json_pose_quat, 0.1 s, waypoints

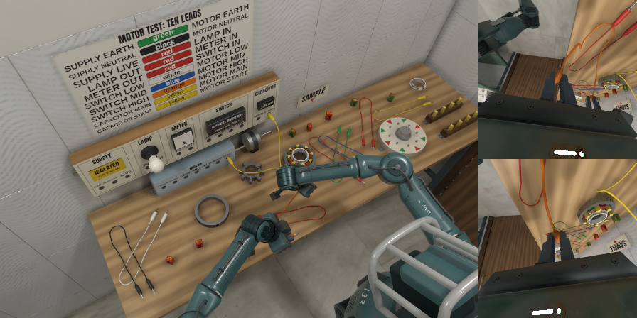R 527 -92 158, 12 -57 -81, 98 21 0, 11. L 393 77 172, -7 -57 -82, 99 -14 1, 12. Base. Camera 63 435 1288, 49 -27 -83, -50 -87 -1
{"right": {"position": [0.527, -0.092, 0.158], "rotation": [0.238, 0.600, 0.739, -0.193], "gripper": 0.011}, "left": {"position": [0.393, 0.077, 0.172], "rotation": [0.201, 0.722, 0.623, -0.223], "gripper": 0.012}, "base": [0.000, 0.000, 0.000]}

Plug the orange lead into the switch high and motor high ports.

{"right": {"position": [0.522, -0.026, 0.191], "rotation": [0.271, 0.434, 0.847, -0.141], "gripper": 0.000}, "left": {"position": [0.411, 0.147, 0.196], "rotation": [0.251, 0.545, 0.782, -0.166], "gripper": 0.000}, "base": [0.000, 0.000, -0.001]}
